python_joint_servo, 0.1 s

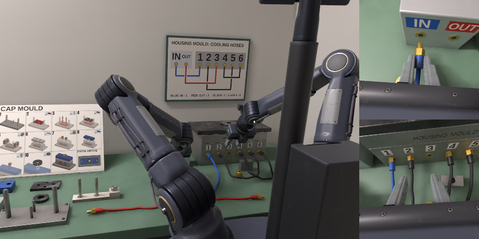R joints -5 19 16 117 99 -33 80, 517 -139 137, 66 -1 -75, -2 -100 0, 39. L joints 18 42 43 115 68 -49 95, 552 116 62, 68 -1 -73, -1 -100 0, 14. Torso joints 528. Base. Camera -525 389 526, 93 -26 -25, -26 -97 4
right.servo_j([-0.083, 0.334, 0.284, 2.047, 1.723, -0.578, 1.395])
right.gripper.move(0.039)
left.servo_j([0.313, 0.737, 0.758, 2.005, 1.190, -0.859, 1.662])
left.gripper.move(0.014)
torso.move(0.528)
base.move(0.000, 0.000, 0.000)

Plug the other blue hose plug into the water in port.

left.servo_j([0.311, 0.740, 0.756, 1.994, 1.194, -0.857, 1.654])
left.gripper.move(0.001)
